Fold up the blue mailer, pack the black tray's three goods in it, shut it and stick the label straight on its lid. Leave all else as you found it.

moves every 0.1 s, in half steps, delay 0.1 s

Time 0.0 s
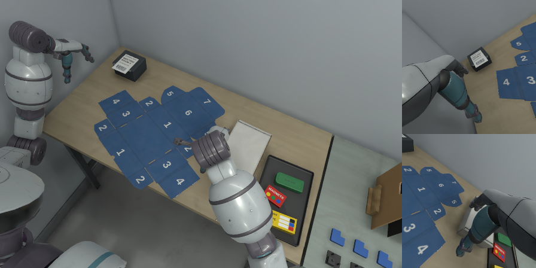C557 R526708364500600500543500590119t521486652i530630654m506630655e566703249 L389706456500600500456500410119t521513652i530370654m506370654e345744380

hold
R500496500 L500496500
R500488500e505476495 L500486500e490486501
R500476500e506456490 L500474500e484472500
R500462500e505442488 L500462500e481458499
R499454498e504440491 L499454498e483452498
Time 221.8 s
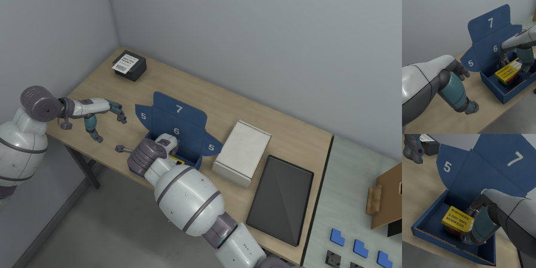C557 R482722364500600500545500589057t522519653i530595655m506595654e550668255 L434706384526596489438508422082t521490653i530387655m506389655e346716291

R572464452514510520500t500498500i500503500e564492405 L498494523491478478500t500498500i500510500m500505500
R594484443517512525500e571498374 L502494521489478479500t500498500i500504500m500505500
R596486442519512524500m500501500e564494366 L502492521489478479500i500504500m500504500
R594484446519514524500e555486366 L501492524489478479500t500501500i500501500m500501500
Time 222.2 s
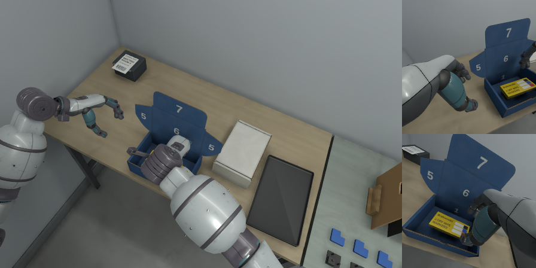C557 R493712356490599509550497587066t522514653i530601655m506600654e561665239 L434705388543590487453510413066t521485653i530399655m506398655e352719287

R591486449519514524500e547480368 L497494524489478479500t500494499i500507499m500502499
R590486461521514528500e539480374 L498496523489478479500t500499500i500501500m500501500
R590484474524516530500e530482386 L500496522491478478500t500496500i500502500m500502500e513508486
R588484489526518534500e519488401 L500496522491478478500t500501500i500499500m500500501e493504490
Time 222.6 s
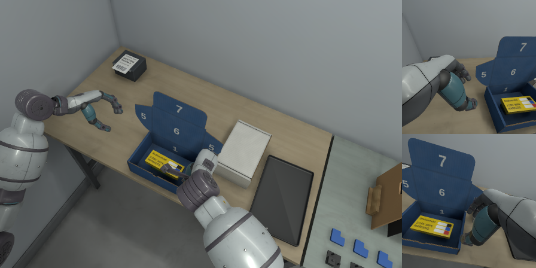C557 R511708347475594524558495581066t522515653i530601655m506601654e571661213 L434703393558581488468509406059t521481653i530403654m506401654e359721284

R583484500529520535500e510492414 L500496522489480479500t500501500e495504491
R579482509530520536500 L498494523489480479500e500502491
R575486511530520536500 L500498522489478479500e495504489
R579484514530520536500 L500496522491478478500e502506486
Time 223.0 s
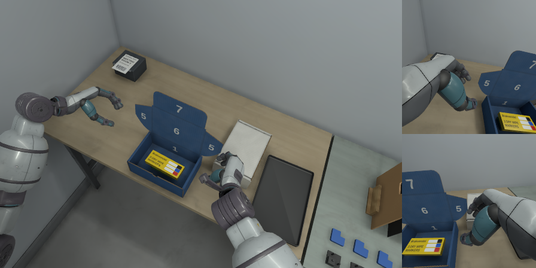C557 R527704347458579545569496572066t522515653i530601655m506601654e574659195 L435702398571570491483505402060t521482653i530402654m506401655e359722282

R572486513528520533500 L501496520489480479500e504506487
R549490509520514521500 L502494513493486486500e503502492
L501498506
hold
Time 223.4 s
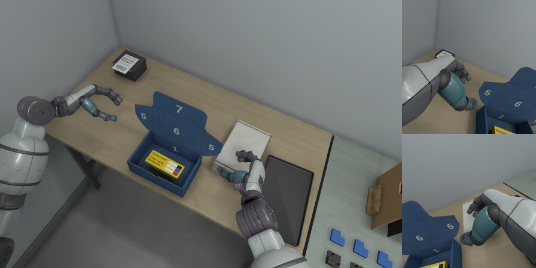C557 R541701350450560562578500563066t522515653i530601655m506601654e573661187 L436700402580559497496499400060t521482653i530402654m506401655e358722280

hold
hold
R500500500
hold
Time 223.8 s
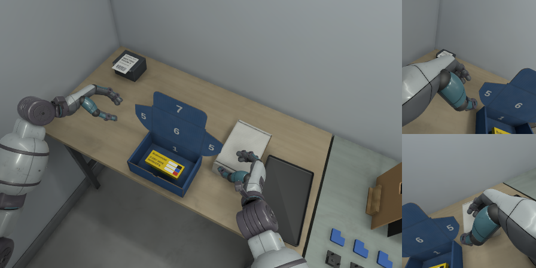C557 R541701350450559563578500562066t522515653i530601655m506601654e572662187 L436700402581559497497499400060t521482653i530402654m506401655e358722280

L501496502
hold
hold
hold
